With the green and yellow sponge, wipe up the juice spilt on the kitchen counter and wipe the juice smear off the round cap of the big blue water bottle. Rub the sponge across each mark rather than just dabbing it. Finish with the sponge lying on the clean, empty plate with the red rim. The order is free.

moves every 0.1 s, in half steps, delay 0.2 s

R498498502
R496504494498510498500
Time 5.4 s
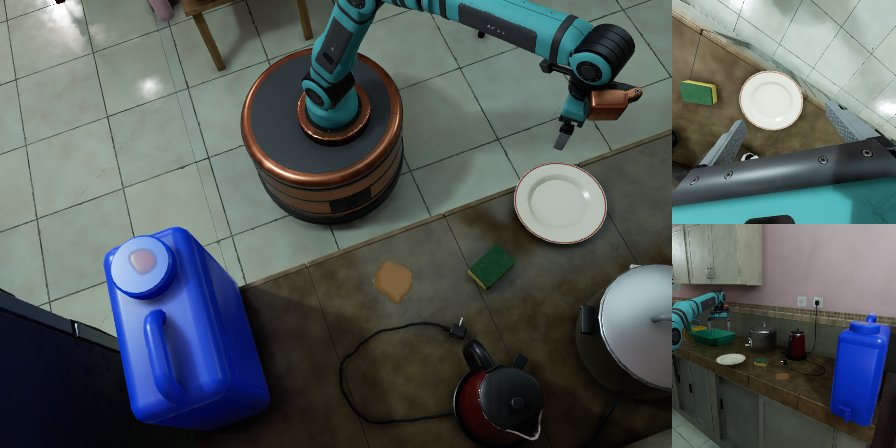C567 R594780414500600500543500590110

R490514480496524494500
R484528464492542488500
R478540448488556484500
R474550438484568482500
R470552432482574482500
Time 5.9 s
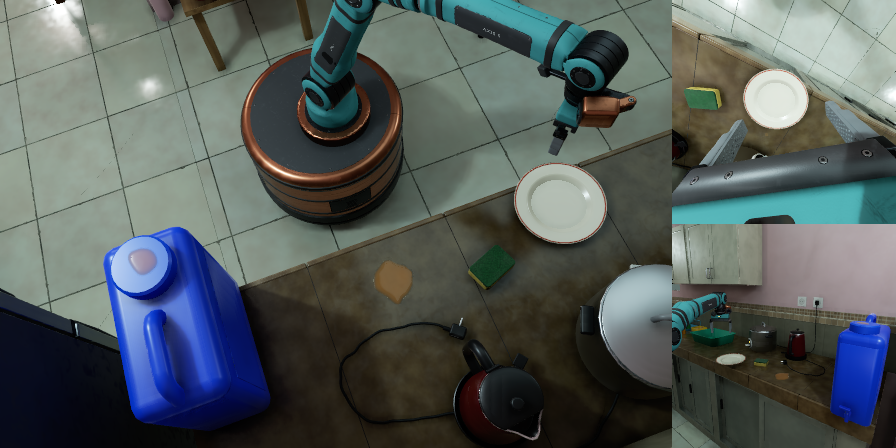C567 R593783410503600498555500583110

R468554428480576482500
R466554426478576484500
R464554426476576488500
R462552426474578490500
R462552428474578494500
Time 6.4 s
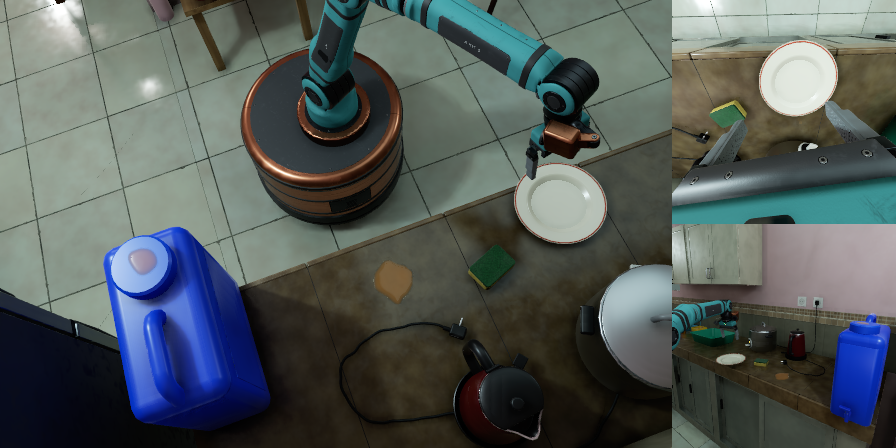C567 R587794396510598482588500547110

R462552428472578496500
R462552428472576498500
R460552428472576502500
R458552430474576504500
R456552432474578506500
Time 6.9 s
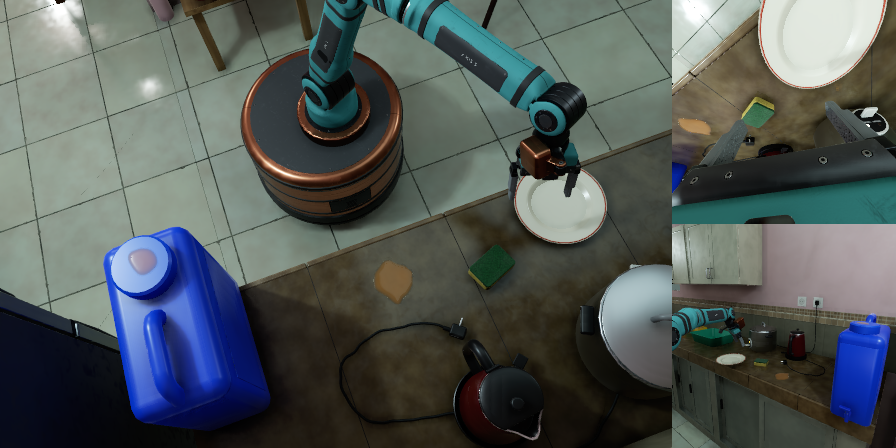C567 R579806380497592461600500491110

R456552432474578510500
R454550434476576512500
R458546440478572514500
R462542448482564514500
R468532460486552512500
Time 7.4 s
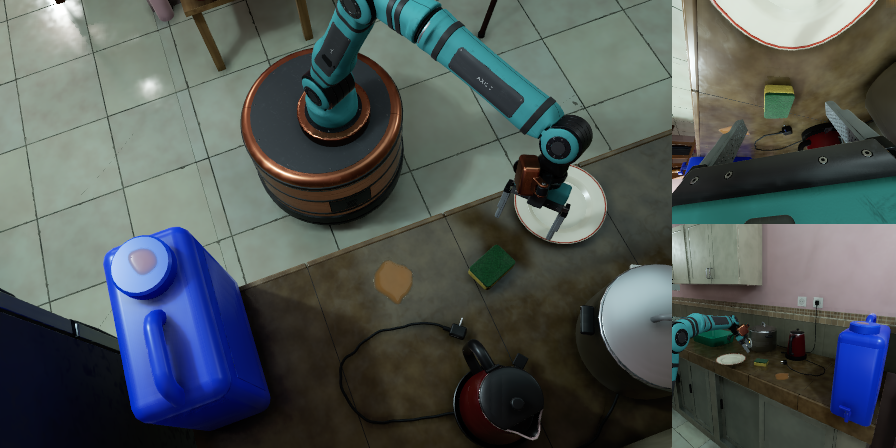C567 R572815368472585456585500448110

R478522472490538510500
R486512484492524506500
R492504494
hold
hold
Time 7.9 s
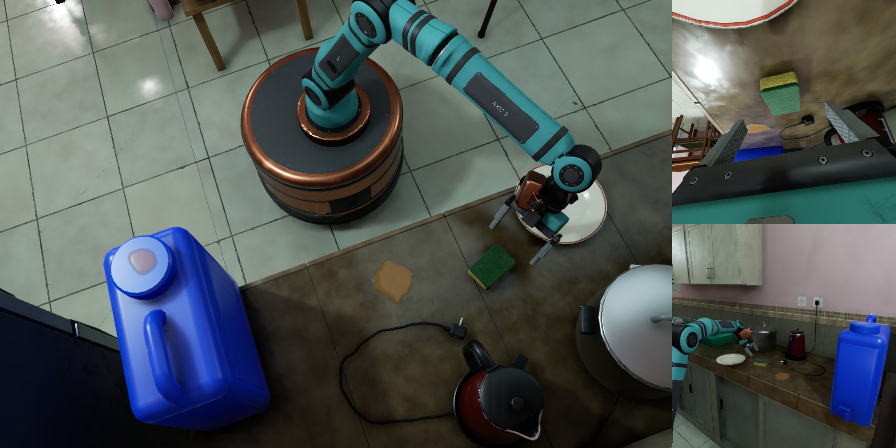C567 R567821361454579460565500424110

hold
R500498502
hold
hold
R500494504
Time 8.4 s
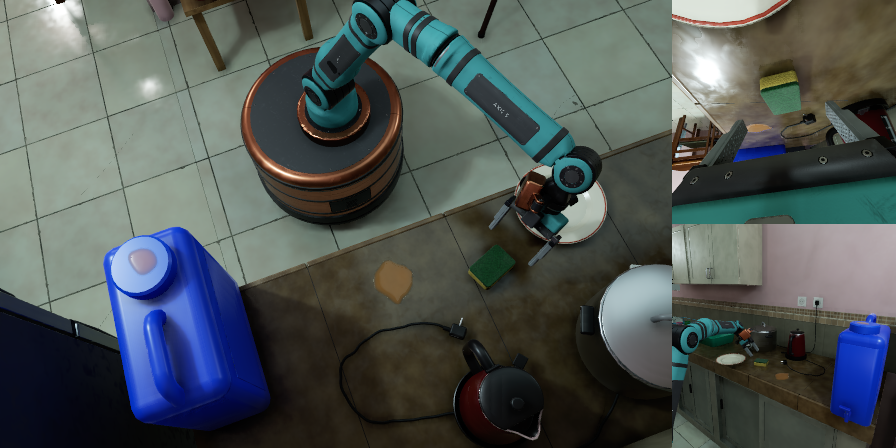C567 R566821361453579460565500424110

hold
hold
hold
hold
R490512494500500500490
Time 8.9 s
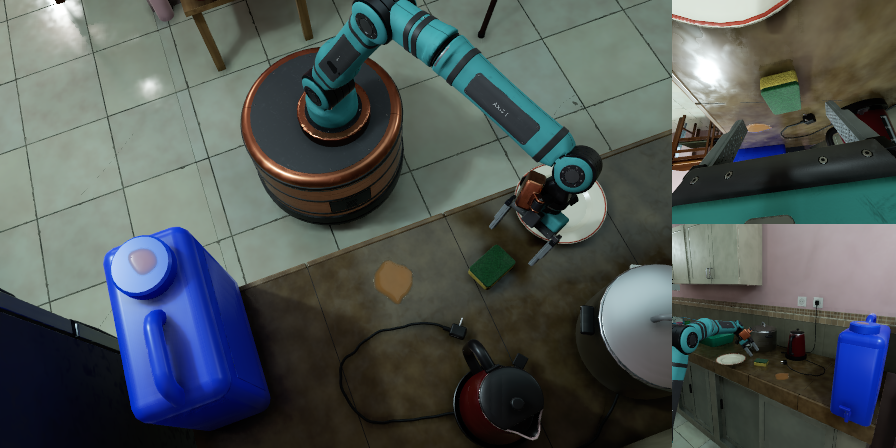C567 R566821361453579460565500424110

R482528486
R472546478
R466556472
R462560470
R462560470
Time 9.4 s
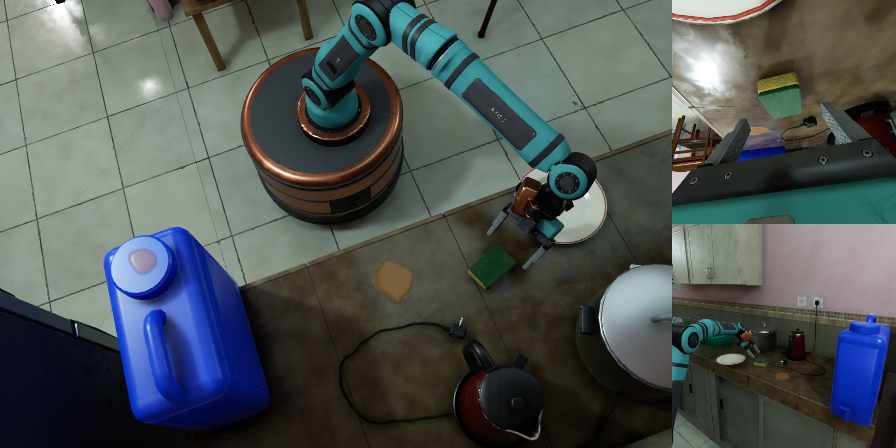C567 R564826358453579460565500424100

R468552476
R476540482500500500460
R484524488500500500460
R490512494500500500460
R496502498500500500478
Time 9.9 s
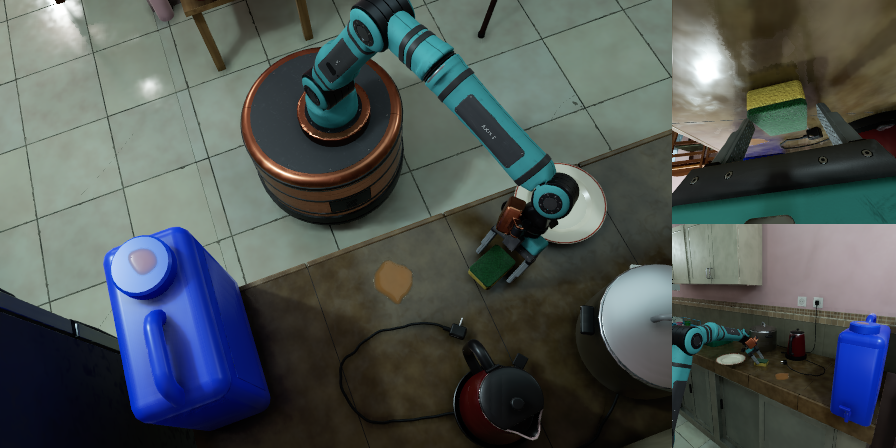C567 R558837353453579460565500424077

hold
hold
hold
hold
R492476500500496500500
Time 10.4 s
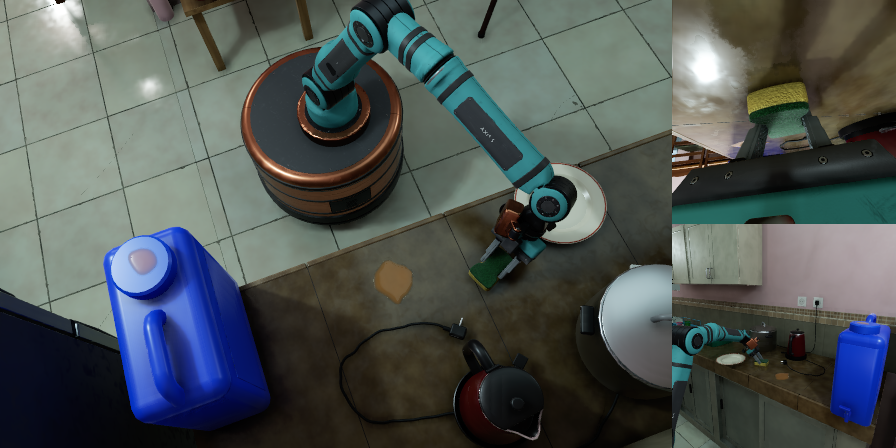C567 R557838352453579460565500424046

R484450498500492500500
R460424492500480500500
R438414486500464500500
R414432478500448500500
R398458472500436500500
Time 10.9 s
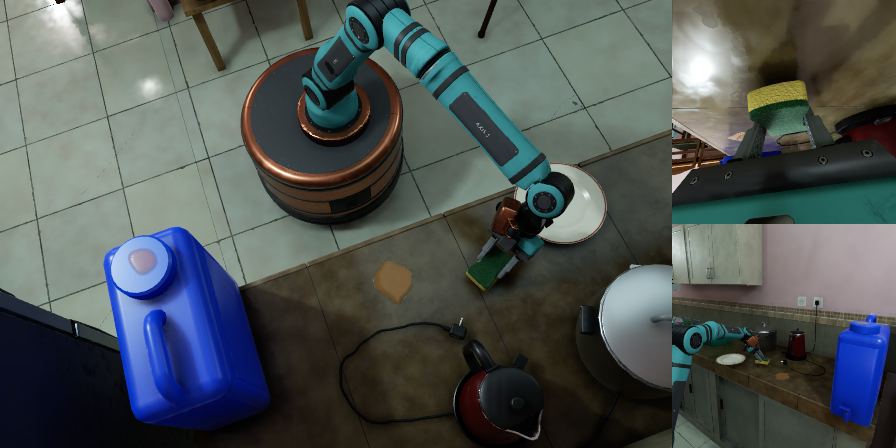C567 R553829351457579457571500429055

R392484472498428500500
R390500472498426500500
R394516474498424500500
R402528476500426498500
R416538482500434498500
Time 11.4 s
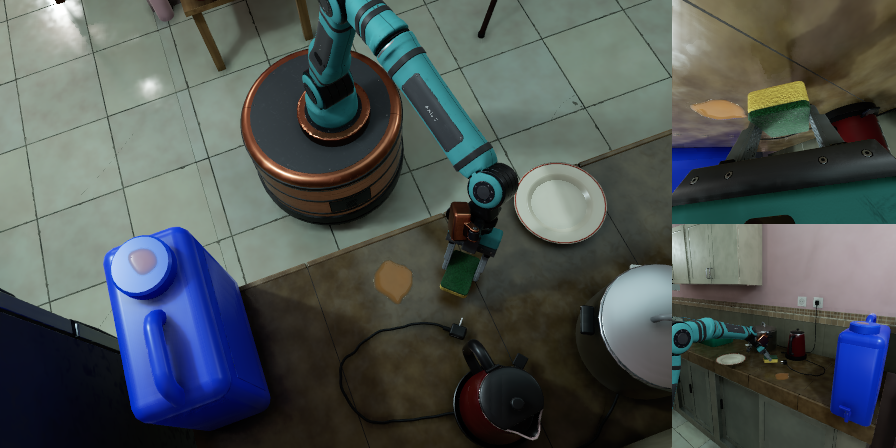C567 R535825345477579443593500464063

R432540486498444500500
R450532492498458500500
R466524494498470500500
R480512498
R490504500498492500500
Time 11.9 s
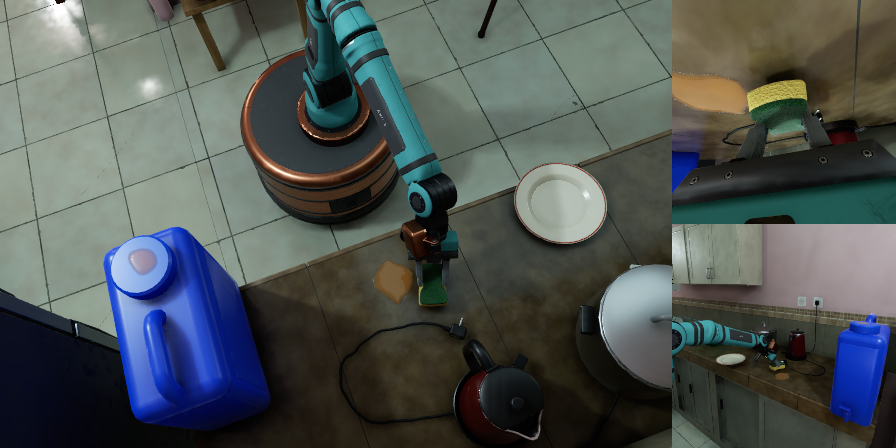C567 R520833342502579439600500503045

hold
hold
hold
R482512500
R462524500
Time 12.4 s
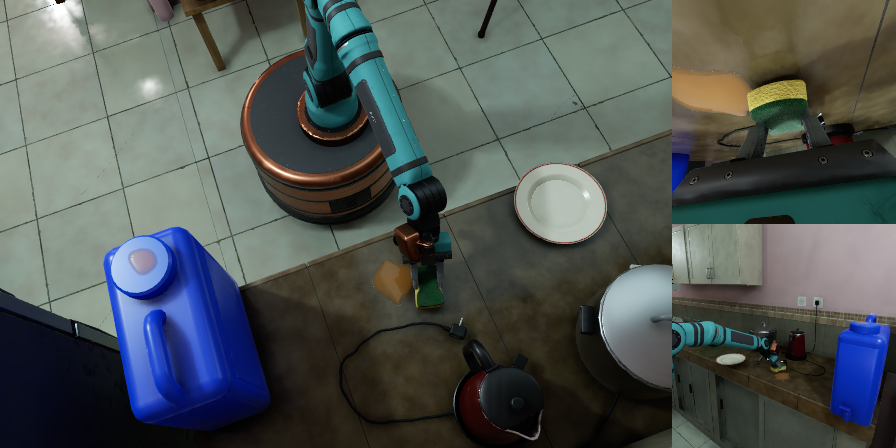C567 R519834341505579438600500508045

R430526496
R408518494
R390508492
R382504494
R380502498
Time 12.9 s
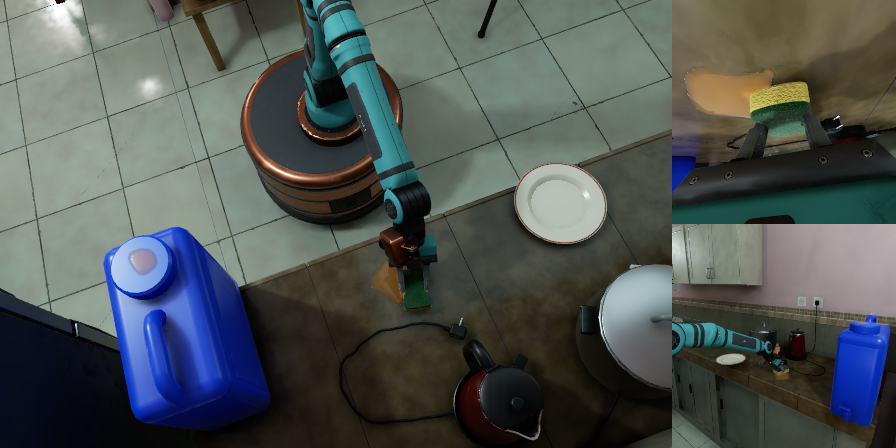C567 R509837340505578438600500508046

R390502506
R430502526
R482500544
R540500544
R580500536
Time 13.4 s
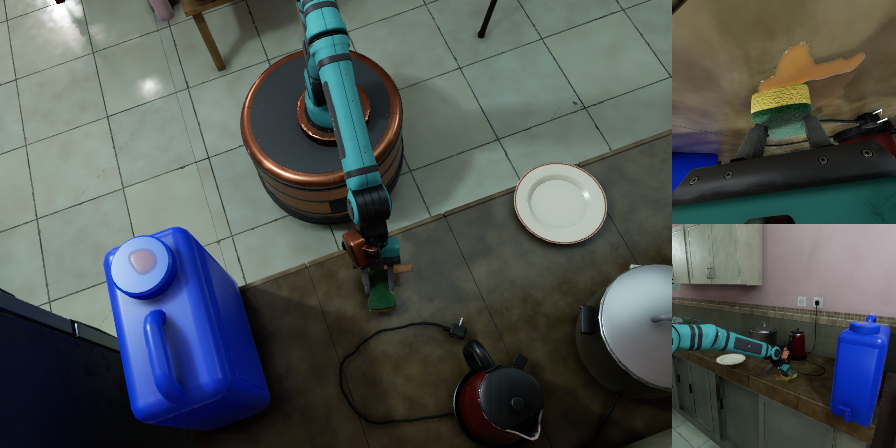C567 R489838342506578438600499508046

R606500524
R612500520
R590500534
R556500550
R496500548
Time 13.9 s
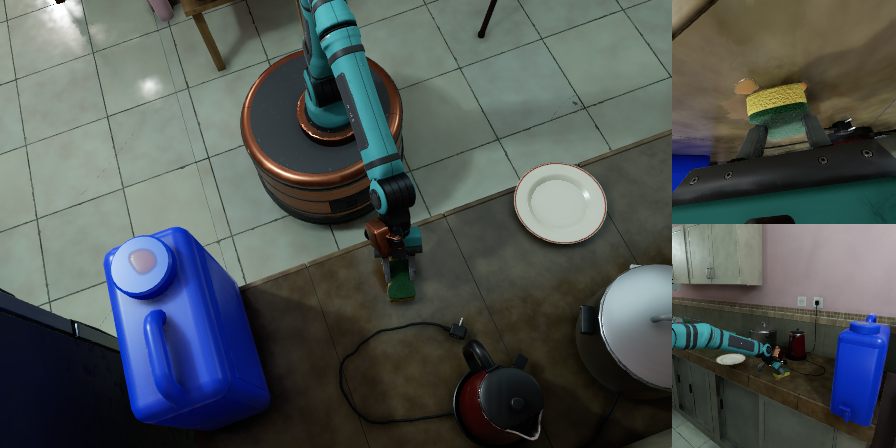C567 R505838347505578438600500508046

R444500532
R406500512
R388500498
R380492494
R378482492
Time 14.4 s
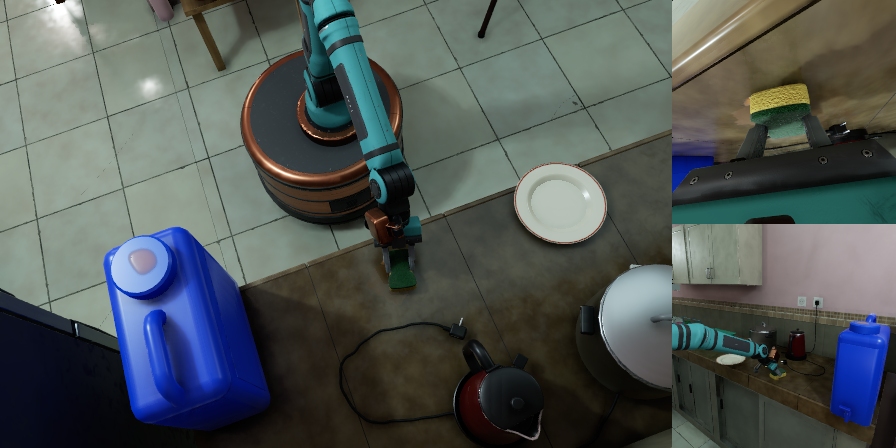C567 R501838353505578438600500508046

R386452492
R396418492
R410386494
R418370496500498500500
R424364494
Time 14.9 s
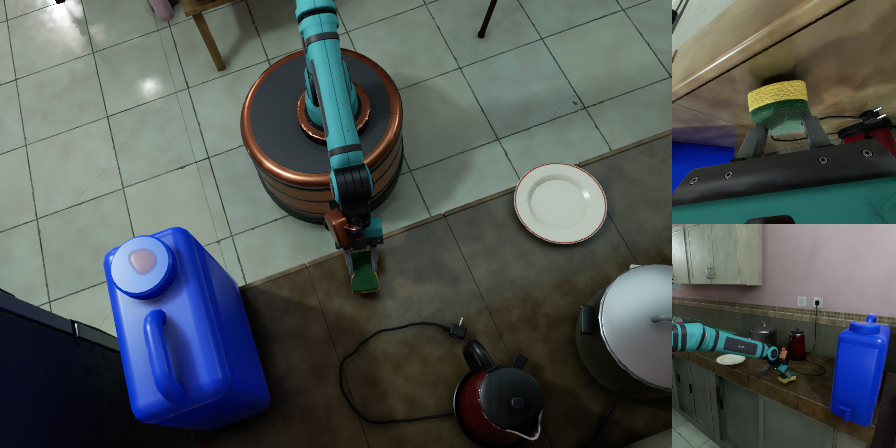C567 R477828351505579438600500508045

R428362494
R430360494500498502500
R430362494500498502500
R430362494
R430362494500498500500
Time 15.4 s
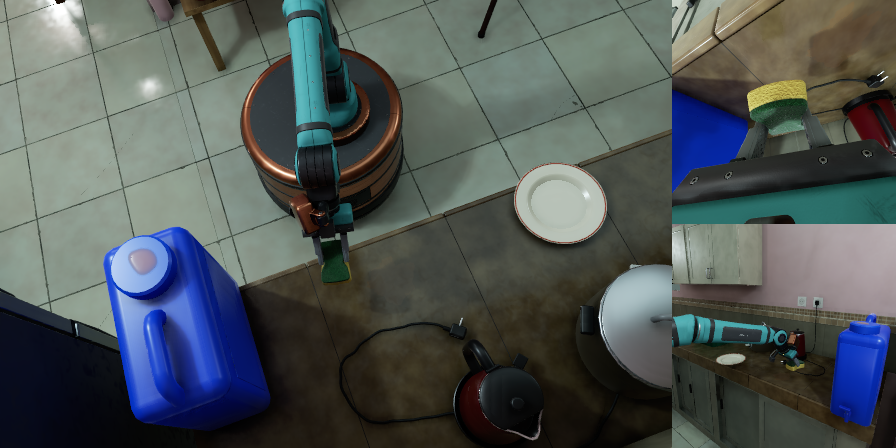C567 R464805350506579439600500510045

R430362496498498500500
R430362496
R430362494498498500500
R430362494500498500500
R430362494500496500500
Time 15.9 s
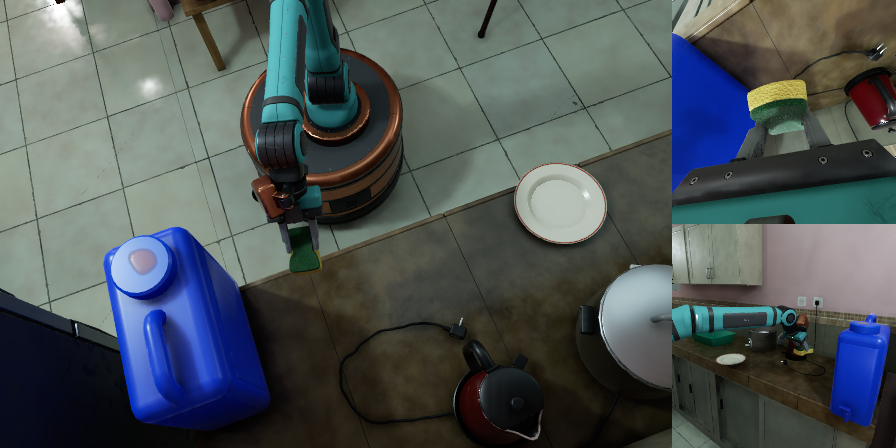C567 R451779348507579439599500511045

R430362496
R430362496
R428364494
R426364492498498500500
R424370488
